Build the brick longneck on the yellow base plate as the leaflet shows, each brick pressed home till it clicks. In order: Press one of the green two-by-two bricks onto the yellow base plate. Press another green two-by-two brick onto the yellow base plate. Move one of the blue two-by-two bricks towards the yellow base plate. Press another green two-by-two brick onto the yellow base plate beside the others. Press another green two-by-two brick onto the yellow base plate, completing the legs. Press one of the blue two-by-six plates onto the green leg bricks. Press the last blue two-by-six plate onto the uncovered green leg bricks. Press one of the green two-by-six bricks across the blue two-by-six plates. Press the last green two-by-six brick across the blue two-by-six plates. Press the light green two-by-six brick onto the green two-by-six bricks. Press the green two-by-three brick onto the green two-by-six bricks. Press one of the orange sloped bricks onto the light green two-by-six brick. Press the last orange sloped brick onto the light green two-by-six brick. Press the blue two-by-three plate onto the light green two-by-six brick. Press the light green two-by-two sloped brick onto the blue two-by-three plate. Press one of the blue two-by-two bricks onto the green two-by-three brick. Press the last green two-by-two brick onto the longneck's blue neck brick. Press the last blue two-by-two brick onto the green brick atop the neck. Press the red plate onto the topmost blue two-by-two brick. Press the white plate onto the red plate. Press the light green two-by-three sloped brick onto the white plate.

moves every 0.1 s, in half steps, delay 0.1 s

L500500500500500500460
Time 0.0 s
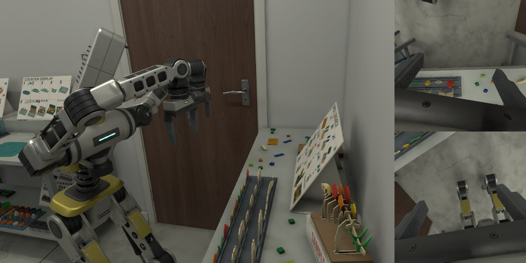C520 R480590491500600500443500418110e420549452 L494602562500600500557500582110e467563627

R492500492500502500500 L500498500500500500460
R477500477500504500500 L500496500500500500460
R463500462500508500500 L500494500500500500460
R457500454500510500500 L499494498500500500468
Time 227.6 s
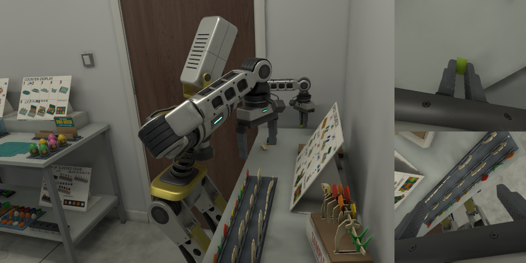C520 R532590450500600500422500437110e471563423 L624647638500600501474499597014e554592657

L458482497500572500500e465498518
L458484497500572500500e466498513
L458484499501574502500e466500513
L458484499501574502500
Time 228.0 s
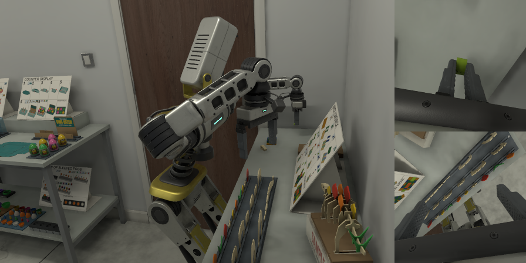C520 R532590450500600500422500437110e471563423 L615643638501600500528500596014e546592660

L458484497500574500500
L456484497500574500500
L454484498500572500500
L451486496501572502500
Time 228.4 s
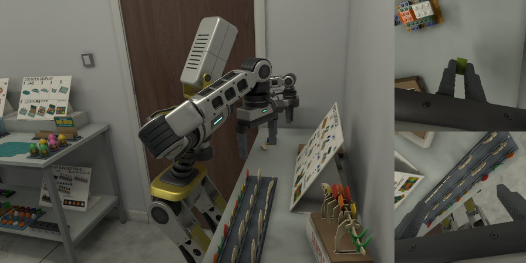C520 R532590450500600500422500437110e471563423 L607640637501600500570500572014e538592662

L449486497500574500500
L447488496500574500500e456504506
L443492497500574500500e452510505
L441500497501570502500e449508503
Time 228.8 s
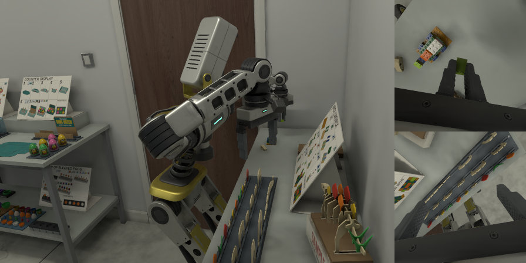C520 R532590450500600500422500437110e471563423 L595636636501600500598499519014e529591664

L451512496501560502500e457502501
L466522497498546501500e467504501
L483518498498526501500
hold
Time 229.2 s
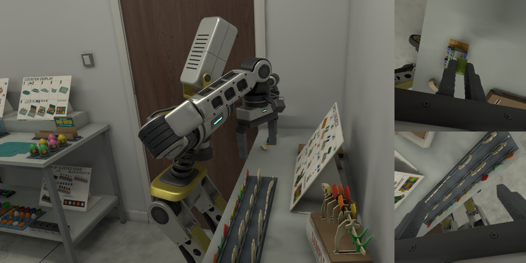C520 R532590450500600500422500437110e471562423 L585639636500600500597500474014e519593664

L500502500
hold
hold
L501506502502500499500
L501514502
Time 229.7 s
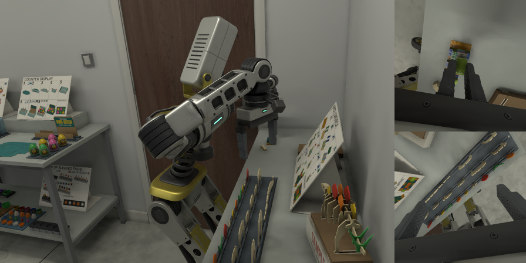C520 R532590450500600500422500437110e471562423 L584640636500600499596500471014e518593664

L500516500
L500512500
L500510500
L500510500
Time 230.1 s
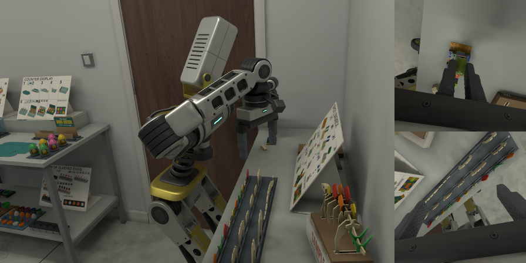C520 R532590450500600500422500437110e471562423 L584642636500600500596500471014e518593664

hold
L500506500
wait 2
L500512500
L498518499499500502500
L496522499
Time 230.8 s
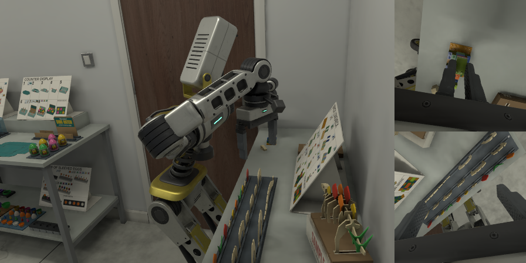C520 R532590450500600500422500437110e471562423 L584643636501600501596500471014e518592664

L496522499
L496522499
L498520499
L498512501
L501504502499500502500
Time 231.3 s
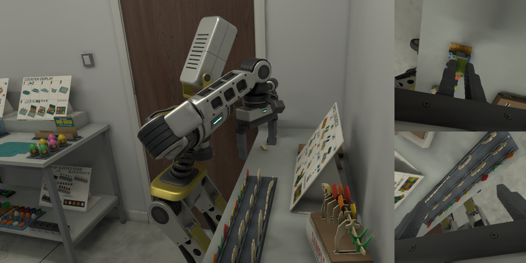C520 R532590450500600500422500437110e471562423 L584643636501600500596500471014e518592664

hold
L500502500
hold
hold
L500502500500500500510
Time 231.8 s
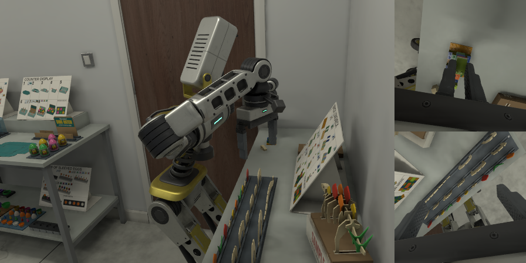C520 R532590450500600500422500437110e471562423 L584643636500600500596500471014e518592664

L500502500500500500507
hold
hold
L500490500
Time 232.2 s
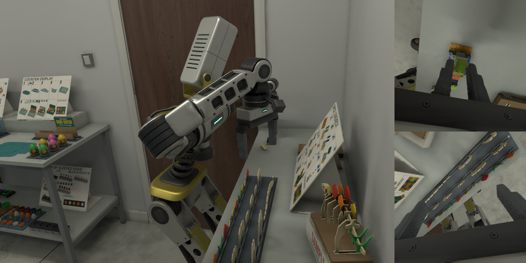C520 R532590450500600500422500437110e471562423 L584644636500600500596500471021e518592664

L499470498
L494446491500500500540e505508503
Re498500501 L487428481500500500540e504494501
L483422476500500500537e504470499
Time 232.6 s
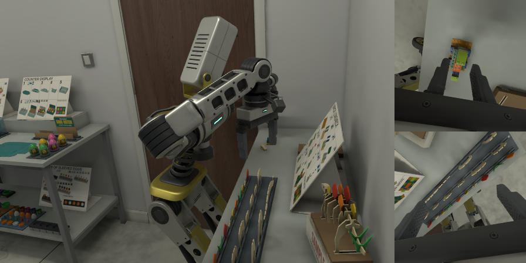C520 R532590450500600500422500437110e471562423 L583635635500600500596500471049e518593664

L480424472e503454497
L481444474e498464499
L484474479e497474497
L490494486e497482497
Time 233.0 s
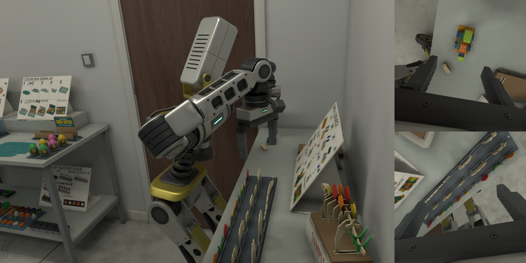C520 R532590450500600500422500437110e471562423 L579621629500600500596500471070e519586664

L496500493e499492498
hold
hold
hold
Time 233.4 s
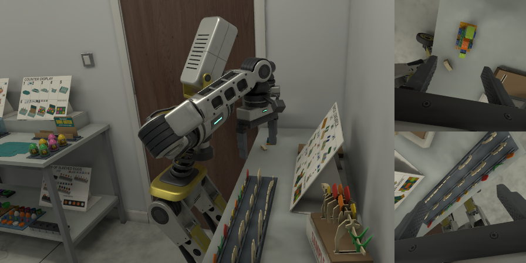C520 R532590450500600500422500437110e471562423 L578621628500600500596500471070e518583664

hold
hold
hold
hold
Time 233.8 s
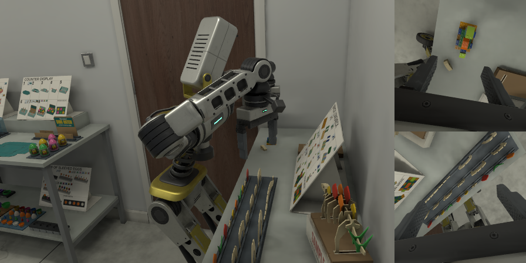C520 R532590450500600500422500437110e471562423 L578621628500600500596500471070e518583664

hold
hold
hold
hold
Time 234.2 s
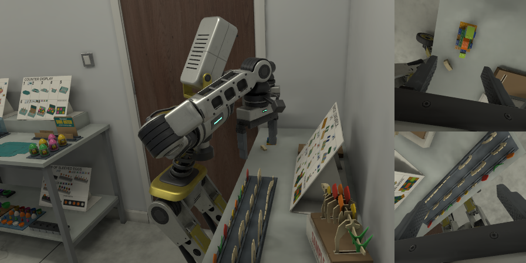C520 R532590450500600500422500437110e471562423 L578621628500600500596500471070e518583664

done
